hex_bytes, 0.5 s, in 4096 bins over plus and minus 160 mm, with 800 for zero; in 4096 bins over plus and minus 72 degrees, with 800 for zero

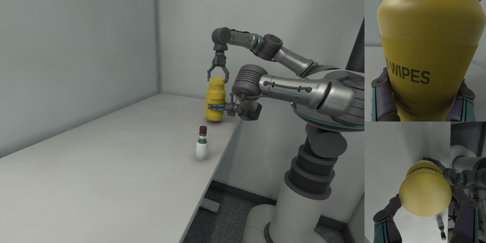R 155 138 789, 0 100 0, 88 0 -47, 64, tips 0 -38 96, 8 38 97, -8 37 96. L 155 251 793, -77 5 63, 63 0 77, 76, tips 0 44 97, 8 -43 97, -8 -43 97. Camera 336, 1 39 92, 100 -2 0

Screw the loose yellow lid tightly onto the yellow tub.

8027F5891800800800695800800800800800800800800800800800800800800800456800800800800800800800800800
